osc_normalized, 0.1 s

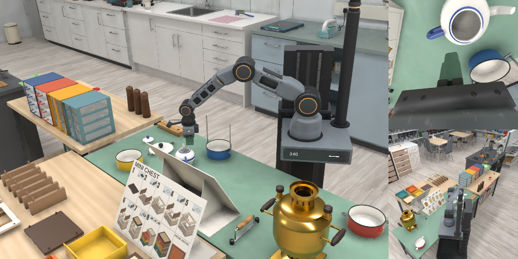R 59 -553 861, 0 1 -100, -98 -19 0, 0. Base. Camera 1752 -111 1816, -87 -21 -45, -21 98 -6

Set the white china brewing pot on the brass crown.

[-0.040, -0.033, -0.032, -0.004, -0.005, -0.006, 0.99, 0.000, 0.000, 0.000]
